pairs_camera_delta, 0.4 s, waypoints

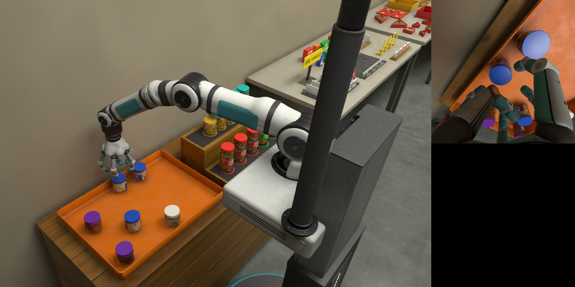R -399 97 1519, -3 79 61, 60 50 -63, 63, tips 0 28 100, 42 -14 146, 27 36 147, -26 37 147, -42 -14 147. Base. Camera 1141, 4 -79 -61

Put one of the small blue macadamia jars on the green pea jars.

position x=-7 y=+46 z=+24 rotation rx=+0.2 ry=-1.2 rz=-0.2 grip=+1 thumb thumb_x=+0 thumb_y=+0 thumb_z=+1 index index_x=+0 index_y=+0 index_z=+0 middle middle_x=+0 middle_y=+0 middle_z=+0 ring ring_x=+0 ring_y=+0 ring_z=+0 little little_x=-1 little_y=+0 little_z=+1 | base forward=+0 left=+0 turn_left=+0.0
